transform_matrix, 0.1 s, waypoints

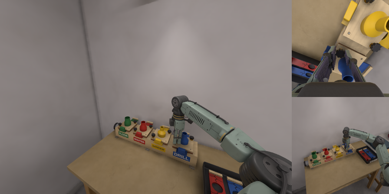R 775 101 140, 0 0 -100, 90 44 0, 26. Base. Camera 239 42 568, 85 43 -29, 45 -89 0
matrix: -0.441 0.898 -0.002 0.775 0.898 0.441 0.001 0.101 0.002 -0.001 -1.000 0.140; gripper: 0.026
base: 0.000 0.000 0.000

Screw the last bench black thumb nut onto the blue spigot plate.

matrix: -0.431 0.902 -0.002 0.774 0.902 0.431 0.002 0.102 0.003 -0.002 -1.000 0.137; gripper: 0.022
